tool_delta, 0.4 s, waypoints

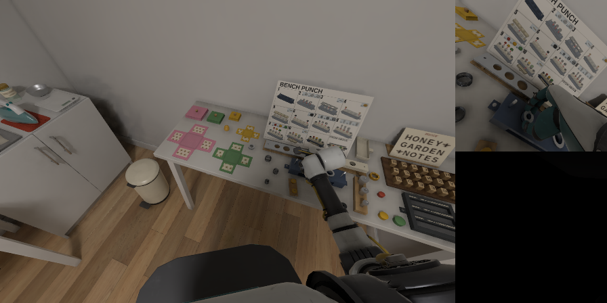R 357 658 469, -1 100 5, 34 -4 94, 19, tips 15 29 124, 24 61 126, 6 63 125, -11 43 56, -22 42 51. Base. Camera 1517, 0 77 64, 100 0 0

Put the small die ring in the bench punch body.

R500500503501499500486t502515496i498491497m500494498r500500500l500500500 B500500500
